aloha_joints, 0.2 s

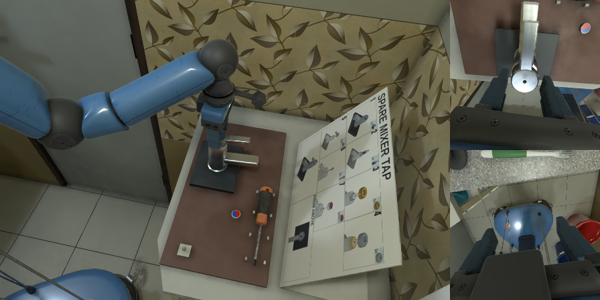R joints -20 9 105 0 -113 20, 454 -82 141, 0 0 -100, 0 -100 0, 94. L joints 29 22 88 0 -109 143, 500 449 153, 0 0 -100, -14 -99 0, 50. Torso joints 803. Base. Camera 583 -70 786, -7 60 -80, 99 16 3
[0.507, 0.379, 1.536, -0.002, -1.910, 2.491, 0.53, -0.345, 0.150, 1.825, 0.000, -1.975, 0.345, 1.00, 0.803, 0.000, 0.000, 0.000]

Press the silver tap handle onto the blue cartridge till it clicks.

[0.506, 0.386, 1.555, -0.002, -1.937, 2.491, 0.53, -0.345, 0.149, 1.825, 0.000, -1.975, 0.345, 1.00, 0.803, 0.000, 0.000, 0.000]
